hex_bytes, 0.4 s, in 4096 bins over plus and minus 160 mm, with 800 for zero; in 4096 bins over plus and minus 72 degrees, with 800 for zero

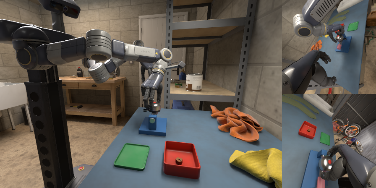R 56 171 566, 0 100 0, -55 0 -83, 63, tips 16 7 125, 24 86 126, 7 86 126, -10 41 61, -22 40 55. L 37 97 795, 0 100 0, -57 0 83, 55, tips 15 -12 124, 24 -82 125, 6 -82 126, -10 -40 66, -21 -39 59. Base. Camera 279, 0 21 98, 100 1 0

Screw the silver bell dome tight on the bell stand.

8058108158008008005858008008007F480580080080080080180782F7FC80282A8008008008008008006D4800800800800800800800800800800800800800800800800800800
